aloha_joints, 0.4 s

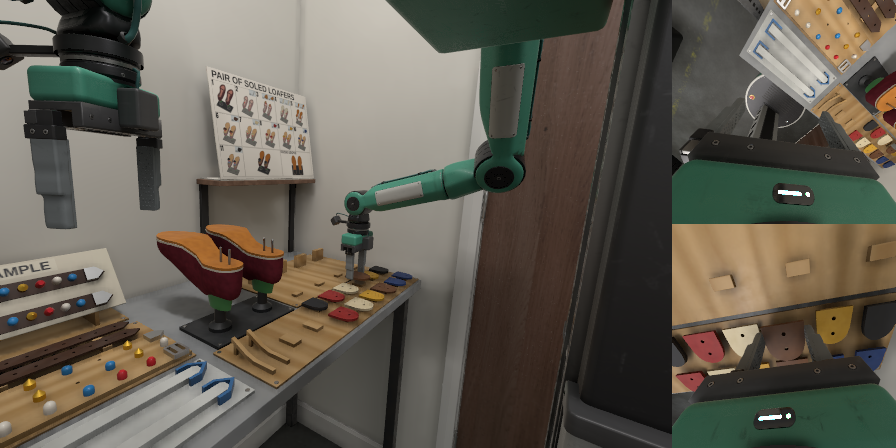R joints -2 35 -10 79 35 -73 0, 434 -479 40, 1 0 -100, 2 -100 0, 58. L joints 47 52 -81 135 -126 89 -69, 341 192 301, 0 0 -100, 50 -86 0, 110. Torso joints 924. Base. Camera -37 343 353, 55 -82 -18, -83 -56 5
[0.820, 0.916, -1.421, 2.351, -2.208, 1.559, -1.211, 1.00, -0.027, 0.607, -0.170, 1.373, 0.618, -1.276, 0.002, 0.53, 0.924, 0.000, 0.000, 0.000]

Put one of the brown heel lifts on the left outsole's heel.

[0.820, 0.915, -1.421, 2.351, -2.208, 1.559, -1.211, 1.00, -0.032, 0.606, -0.184, 1.625, 0.589, -1.476, 0.158, 0.43, 0.924, 0.000, 0.000, 0.000]
